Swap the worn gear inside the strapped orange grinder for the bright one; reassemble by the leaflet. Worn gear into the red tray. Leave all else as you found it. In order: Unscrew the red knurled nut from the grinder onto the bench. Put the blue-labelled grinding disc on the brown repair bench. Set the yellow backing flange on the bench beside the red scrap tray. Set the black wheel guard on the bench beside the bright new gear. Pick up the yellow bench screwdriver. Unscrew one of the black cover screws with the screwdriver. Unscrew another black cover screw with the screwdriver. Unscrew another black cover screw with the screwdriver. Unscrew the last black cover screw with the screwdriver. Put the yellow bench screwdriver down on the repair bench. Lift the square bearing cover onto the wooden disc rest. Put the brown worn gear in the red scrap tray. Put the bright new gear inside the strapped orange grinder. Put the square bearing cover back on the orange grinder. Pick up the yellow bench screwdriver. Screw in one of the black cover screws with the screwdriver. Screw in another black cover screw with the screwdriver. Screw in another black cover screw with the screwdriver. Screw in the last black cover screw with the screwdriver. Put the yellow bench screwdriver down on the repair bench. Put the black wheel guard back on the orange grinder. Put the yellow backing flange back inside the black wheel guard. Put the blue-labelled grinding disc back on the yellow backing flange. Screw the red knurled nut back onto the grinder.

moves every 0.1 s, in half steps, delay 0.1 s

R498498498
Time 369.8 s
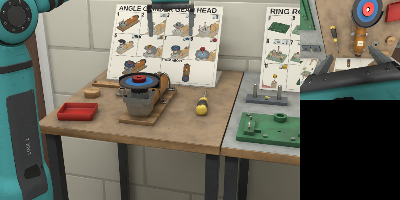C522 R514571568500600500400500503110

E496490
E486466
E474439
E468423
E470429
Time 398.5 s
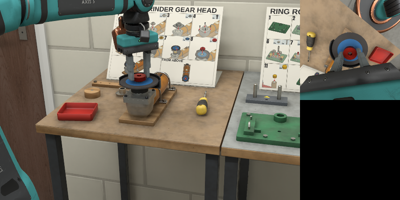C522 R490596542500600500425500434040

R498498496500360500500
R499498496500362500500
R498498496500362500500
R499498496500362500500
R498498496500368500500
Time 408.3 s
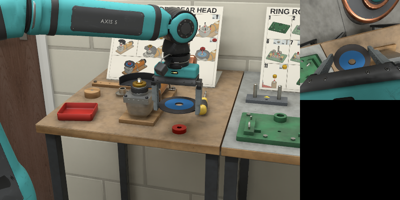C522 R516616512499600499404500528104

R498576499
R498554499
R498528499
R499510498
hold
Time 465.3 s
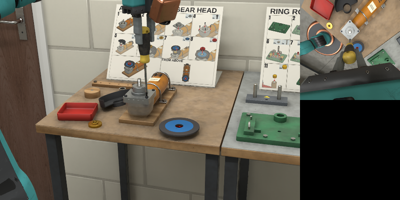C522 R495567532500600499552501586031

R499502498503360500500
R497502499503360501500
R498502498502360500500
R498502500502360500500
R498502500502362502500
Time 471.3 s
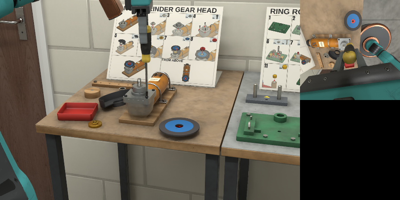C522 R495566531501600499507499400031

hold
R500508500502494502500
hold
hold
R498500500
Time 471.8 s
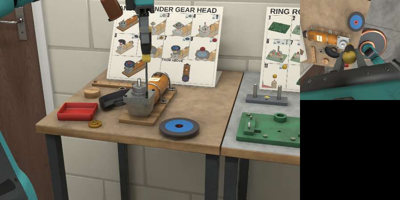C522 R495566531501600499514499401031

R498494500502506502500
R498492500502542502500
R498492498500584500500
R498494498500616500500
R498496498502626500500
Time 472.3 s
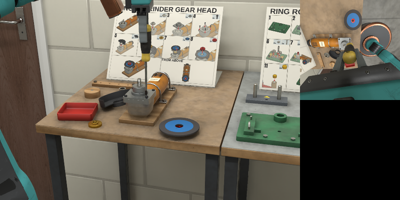C522 R495565532500600499474499404031

R499496498502630499500
R499498498502630499500
R499498498500630500500
R498498499500630500500
R500498500500630500500
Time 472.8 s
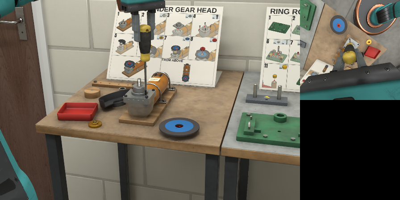C522 R495565532500600500405500469031

R501498498501630498500
R500498498500628498500
R500496498500628500500
R499496498502630499500
R502498499500630500500
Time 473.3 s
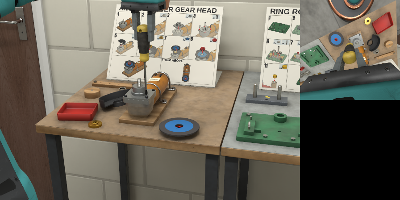C522 R495565532500600500422500562031

R500498497500630500500
R501498498500622500500
R499498497500586500500
R499498497498544499500
hold
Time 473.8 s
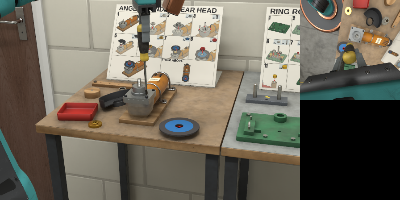C522 R495565532500600500487500599031

hold
hold
R499498496502502500500
R499500496
R498506496
R500512498500492500500
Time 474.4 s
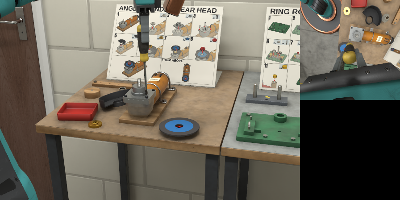C522 R495566532500600500489500599031

R500510498500454500500
R500506500500410500500
R500502500502378500500
R499502497502364501500
R499502497502362501500
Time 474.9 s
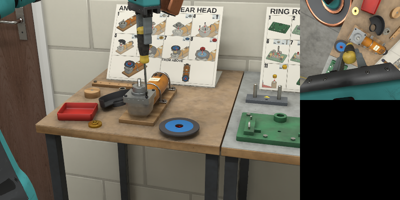C522 R495567532500600499440500580031

R499502499501362501500
R499502498501362502500
R499502498501362502500
R498502498500362502500
R498502498500362502500
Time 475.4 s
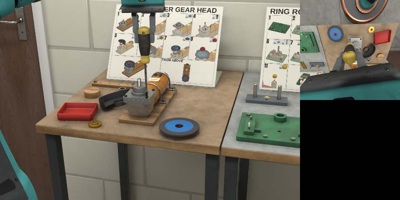C522 R495567532500600500401500488031

R498502498500360502500
R499502497501360503500
R500502497500362503500
R499502498501362502500
R499502498500362500500
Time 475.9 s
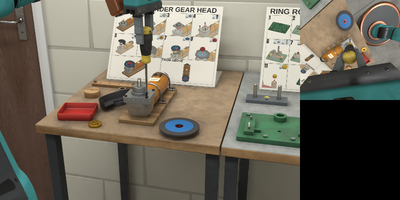C522 R495567532500600500461500408031

R499502498500368500500
R500502498500408502500
R500502498500452502500
hold
R499502497500496500500
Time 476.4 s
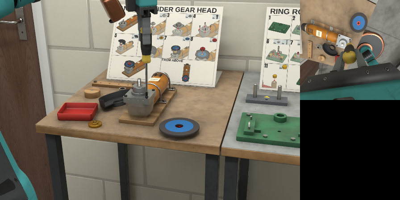C522 R495567532500600500531500405031

hold
hold
R499494497
R499486497500508500500
R498484499500544500500
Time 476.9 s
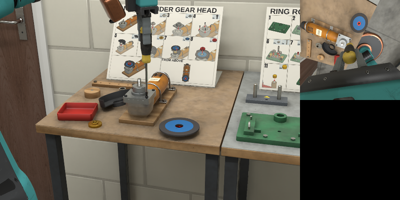C522 R495566532500600500530500405031

R496488499500584500500
R494494501500614500500
R492496501500624500500
R488496501502628500500
R486498502502628499500
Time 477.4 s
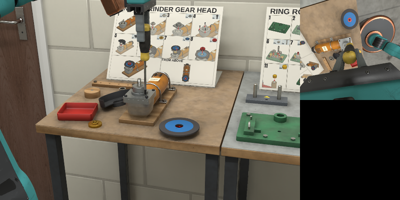C522 R494565532500600499454499411031

R483498502502628499500
R483498504500628500500
R482498503502628501500
R480498503502630501500
R478496503500630500500
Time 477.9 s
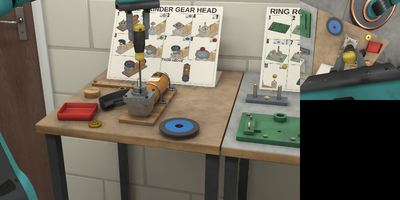C522 R490565533499600500401499488031

R477496503500628500500
R478498504500628500500
R478498504500628500500
R478498505500628500500
R478498505500628500500
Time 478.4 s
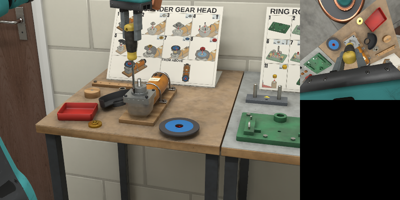C522 R485565535499600500435500576031

R479498503500628500500
R480498503500628500500
R482496503498628499500
R484496502500630500500
R486496501500630500500
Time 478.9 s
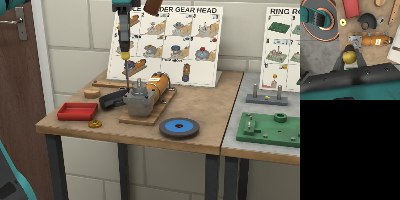C522 R481565536500600500527500596031

R488498501500628500500
R491498500500628500500
R494498499500628500500
R497498497500630500500
R499498497499628502500
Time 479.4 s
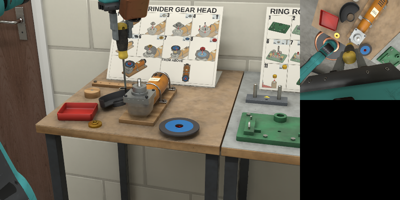C522 R479565536501600500595499531031

R499498497499628502500
R498500498500622500500
R498510498500586500500
R499520498500536500500
R501518497501468502500
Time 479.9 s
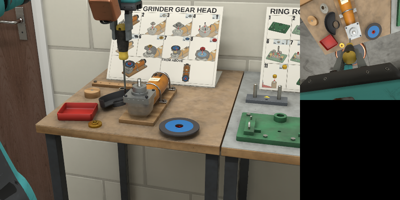C522 R479567536500600500591500458031

R501510497500412500500
R499504498500378500500
R500502498500366500500
R500502498500362500500
R500502498500360500500
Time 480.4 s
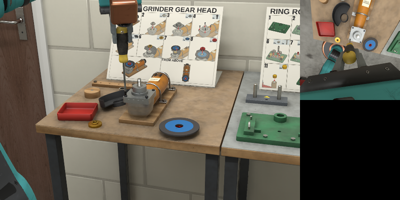C522 R479568536500600500593500538031

R500502500500360500500
R500502500502362501500
R500502500501362501500
R499502498501362502500
R499502498503360501500
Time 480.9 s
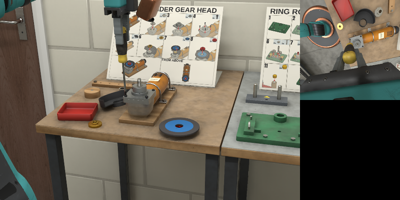C522 R480568536500600499514501599031

R500502498502360502500
R498502498502360502500
R498502499501362502500
R498502499502362501500
R498502499502362501500
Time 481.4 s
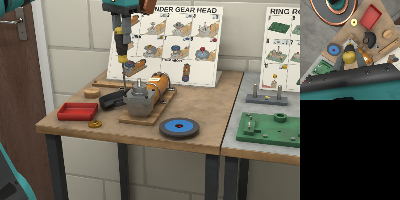C522 R479567536501600500421501561031

R499502498501360502500
R499502498501360502500
R500502498500360502500
R500502498500362502500
R498502500500362502500
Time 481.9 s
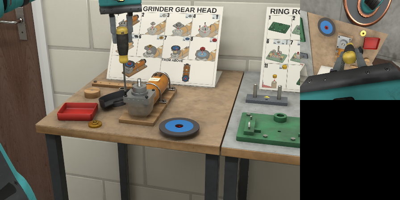C522 R479567536501600500407501462031

R498502499499362502500
R498502499499360502500
R499502499500360503500
R499502498499362503500
R499502498499362503500
